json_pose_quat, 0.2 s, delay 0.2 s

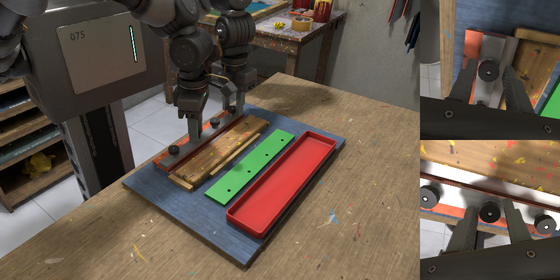R 405 60 61, 0 0 -100, 60 -80 0, 34. L 383 207 61, 0 -1 -100, 99 11 0, 35. Camera 904 -339 507, -60 54 -59, 67 74 -2
{"right": {"position": [0.405, 0.060, 0.061], "rotation": [0.000, -0.949, -0.316, 0.001], "gripper": 0.034}, "left": {"position": [0.383, 0.207, 0.061], "rotation": [0.002, 0.668, 0.744, -0.002], "gripper": 0.035}}

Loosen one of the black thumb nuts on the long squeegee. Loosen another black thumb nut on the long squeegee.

{"right": {"position": [0.404, 0.060, 0.061], "rotation": [0.001, -0.986, 0.164, 0.001]}, "left": {"position": [0.382, 0.208, 0.061], "rotation": [0.001, 0.938, 0.348, -0.003]}}
